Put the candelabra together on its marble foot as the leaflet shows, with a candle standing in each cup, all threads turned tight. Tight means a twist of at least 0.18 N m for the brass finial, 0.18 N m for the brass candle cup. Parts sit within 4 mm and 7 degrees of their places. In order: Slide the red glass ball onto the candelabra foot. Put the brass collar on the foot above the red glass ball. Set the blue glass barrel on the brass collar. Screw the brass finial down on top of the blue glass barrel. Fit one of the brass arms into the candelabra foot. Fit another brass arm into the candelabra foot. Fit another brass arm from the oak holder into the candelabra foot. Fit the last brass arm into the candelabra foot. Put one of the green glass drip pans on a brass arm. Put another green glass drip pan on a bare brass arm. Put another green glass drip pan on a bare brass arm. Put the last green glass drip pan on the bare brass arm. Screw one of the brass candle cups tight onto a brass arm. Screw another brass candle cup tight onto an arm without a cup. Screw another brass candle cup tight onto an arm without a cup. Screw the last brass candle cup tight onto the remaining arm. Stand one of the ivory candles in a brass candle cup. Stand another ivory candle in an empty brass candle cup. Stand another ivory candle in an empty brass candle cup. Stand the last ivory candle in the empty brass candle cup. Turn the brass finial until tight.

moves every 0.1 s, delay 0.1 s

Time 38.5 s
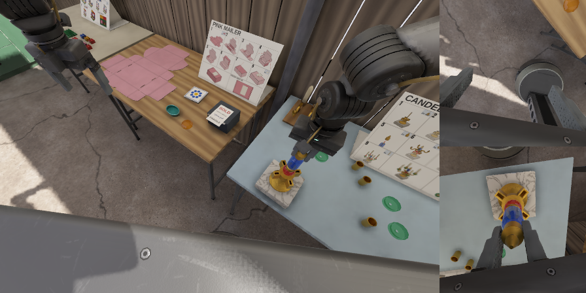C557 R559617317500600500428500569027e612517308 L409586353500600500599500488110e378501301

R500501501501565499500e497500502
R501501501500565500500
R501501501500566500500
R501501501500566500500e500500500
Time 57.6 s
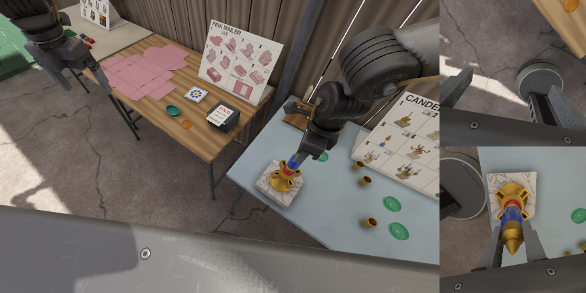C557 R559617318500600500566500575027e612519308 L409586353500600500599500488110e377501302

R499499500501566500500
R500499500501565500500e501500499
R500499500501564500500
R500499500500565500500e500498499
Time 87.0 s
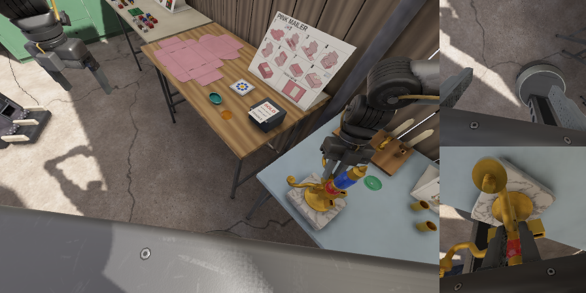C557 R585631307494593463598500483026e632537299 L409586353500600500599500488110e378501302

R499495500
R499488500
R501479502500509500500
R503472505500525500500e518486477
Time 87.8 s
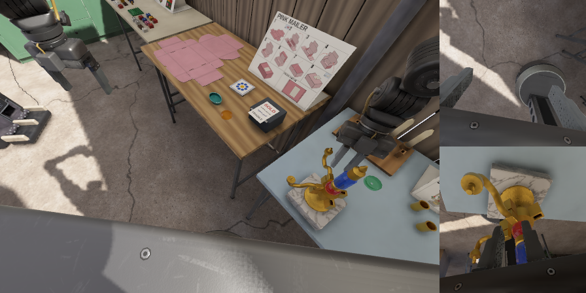C557 R590619312475593472575500434031e644533283 L409586353500600500599500488110e378501302

R533502533500558500500e525516462
R534507534500558500500e521518466
R535510534500558500500e517519470
R536511534501557500500e514516473
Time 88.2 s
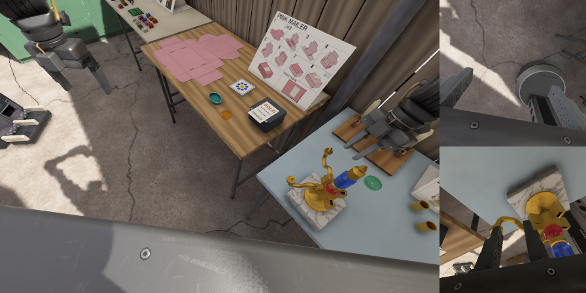C557 R602619325462593497507499400031e652540270 L409586353500600500599500488110e377501302

R537512533501557500500
R538512533501558500500
R538512533501558500500
R539513533501558500500
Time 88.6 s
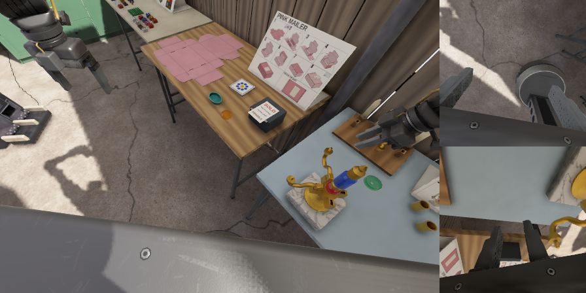C557 R616623338470592524437500422031e655545264 L409586353500600500599500488110e377501302

R539513532501558499500e497504509
R539513530500558499500
R539512530501558499500
R539512528501557499500
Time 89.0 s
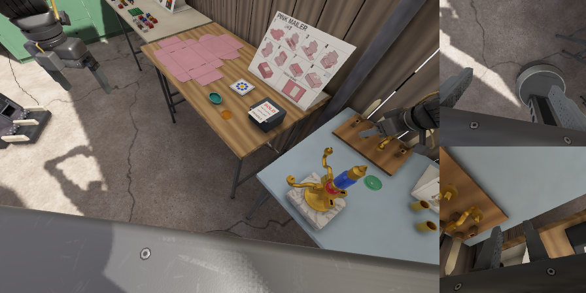C557 R632628349495592538401500488031e653547269 L409586353500600500599500488110e377501302

R539512528501557499500
R538512526500556499500e475505546
R533511522500550499500e472503547
R525508517500539499500
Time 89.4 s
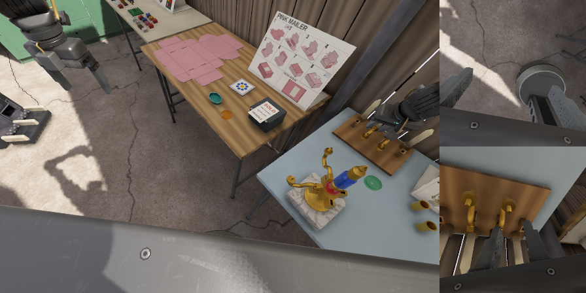C557 R647634360522592531419499559031e645550284 L409587353500600500599500488110e377501302

R515506510500525499500
R507501505
hold
R500499500500500499500
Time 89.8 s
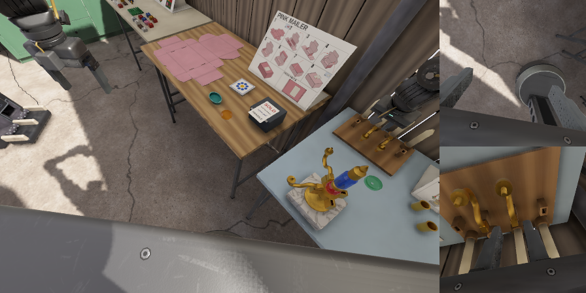C557 R653635363531592523440500580031e641550291 L409586353500600500599500488110e378501301

hold
hold
R499500500500500500500
hold
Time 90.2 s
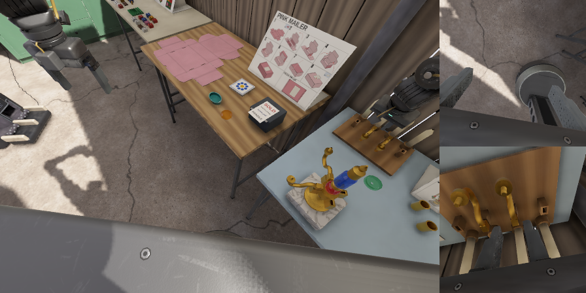C557 R652634363532592523440500580031e640550291 L409586353500600500599500488110e378501301

R504507502
R512518508
R517529512
R519534515
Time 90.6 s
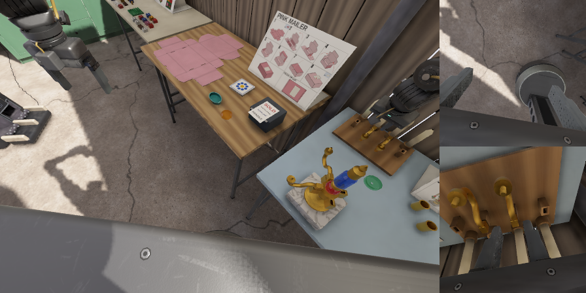C557 R655638365532592523441500580031e639554294 L409586353500600500599500488110e378501302

R517530512
R512520509
R506510504501500500469
hold
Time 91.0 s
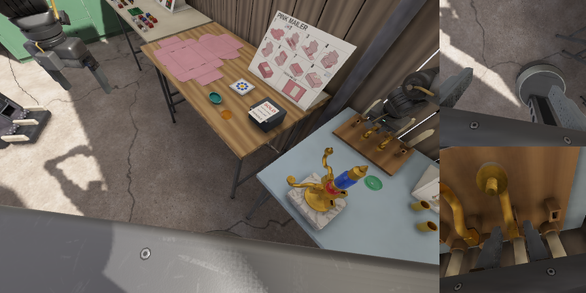C557 R661649369531592523441500580031e634560297 L409586353500600500599500488110e377501301

R500501500500500500500
R500500500
hold
hold
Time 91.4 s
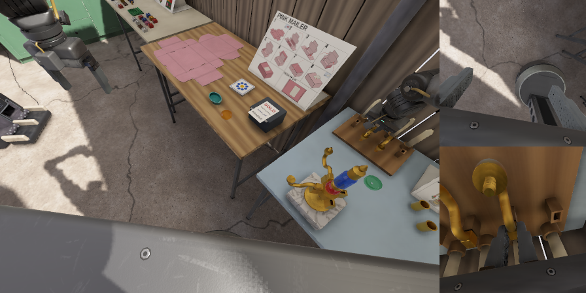C557 R661649369531592523441500580014e634560298 L409586353500600500599500488110e378501301

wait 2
R500493500
R500485500
R500477500
R499472499500498500500e506481494
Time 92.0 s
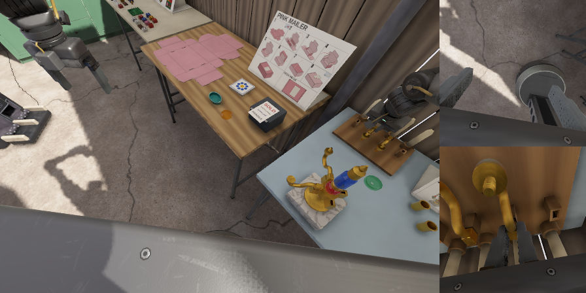C557 R661646369531592523440500580014e635558297 L409586353500600500599500488110e377501301

R494463495500488500500e516474482
R486457489500475500500e526468467
R475457476500465501500
R464465464499459501500
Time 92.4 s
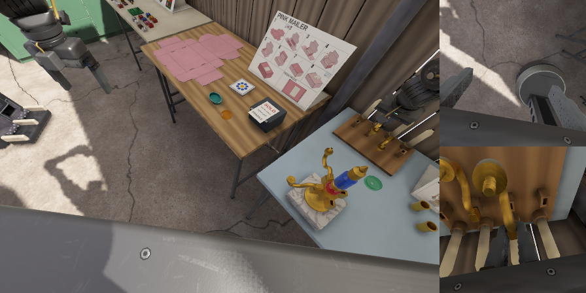C557 R658632367526592529425500567014e644548286 L409586353500600500599500488110e378501301

R456474456499457501500
R453482453499456501500
R451487451499456501500 L500500500
R451491450499456501500e516500455
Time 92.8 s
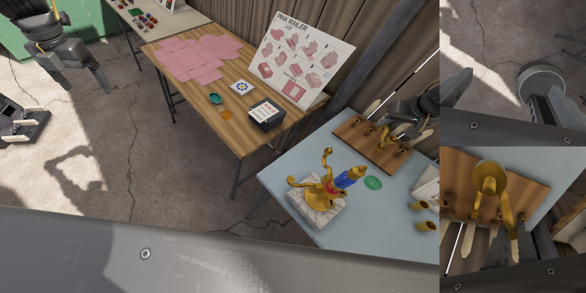C557 R642623351507592538401500517014e654545265 L409586353500600500599500488110e377501302

R450492449499456500500e512500460
R451493448499457500500e510501464
R450493447499456500500
R451493447499456501500
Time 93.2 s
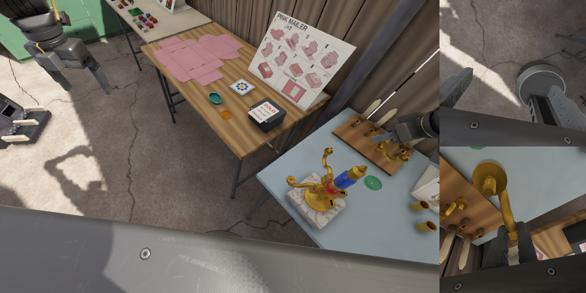C557 R623620331486592536408501462014e659545251 L409586353500600500599500488110e377501302

R452493447499456501500
R452493446499456500500
R454493447499457500500
R457494450498459500500
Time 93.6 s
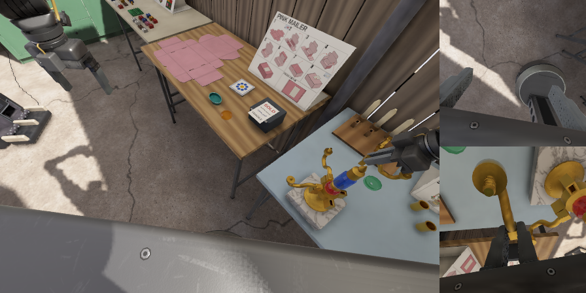C557 R605618311470593522443501418014e660547245 L409586353500600500599500488110e377501302

R465495459498466500500
R475496470499476500500
R486498483499487500500
Re500494502
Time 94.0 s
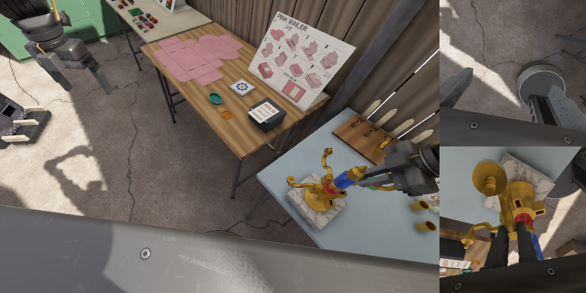C557 R593616297464593508480500402014e660546246 L409586353500600500599500488110e378501302

hold
R500499501500500500500
hold
hold
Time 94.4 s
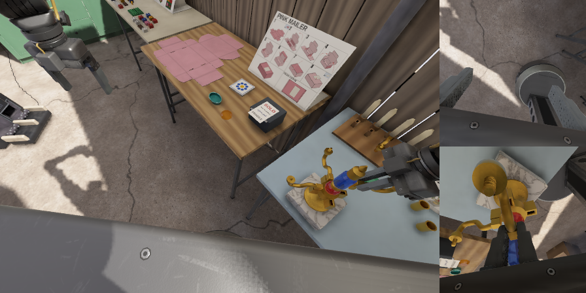C557 R592616296464593506482500402014e659544247 L409586353500600500599500488110e377501301

hold
R499509499
R499519499
R499522499
R500517500
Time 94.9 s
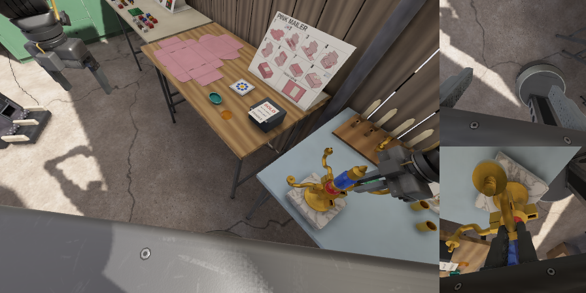C557 R592621296464593506482499402014e659546248 L409586353500600500599500488110e378501302

R500512500
R500511499
R500513500
R500515500
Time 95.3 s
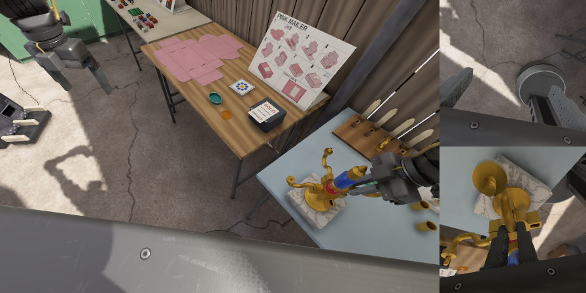C557 R592626296464593507482500402014e659548249 L409586353500600500599500488110e378501302

R500515500
R500511499
hold
hold
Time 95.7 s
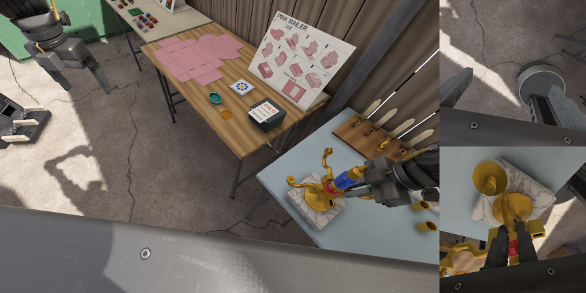C557 R592631296464593506482500402014e659549250 L409586353500600500599500488110e377501301

hold
hold
R500501499500499500512
hold
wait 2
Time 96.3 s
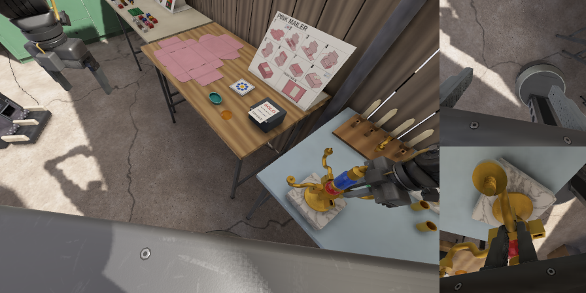C557 R592631296463593506483500402023e659549249 L409586353500600500599500488110e378501302

hold
hold
R500495501
R500488500
R503478503500507500500
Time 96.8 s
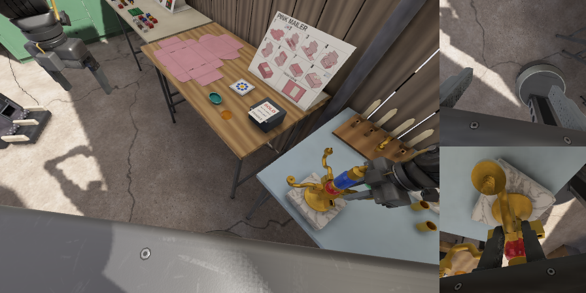C557 R592630296463593506483500402026e659549249 L409586353500600500599500488110e377501302

R508469508500519500500
R519469518500531500505
R532477529500538501500
R543490537500542501500
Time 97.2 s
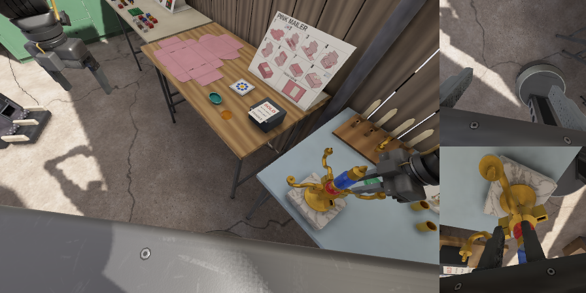C557 R597619300467593516457500410026e660547243 L409586353500600500599500488110e378501302

R548500541500544500500
R548508540500543500500
R549512540501544499500e499498508
R549515538501543499500
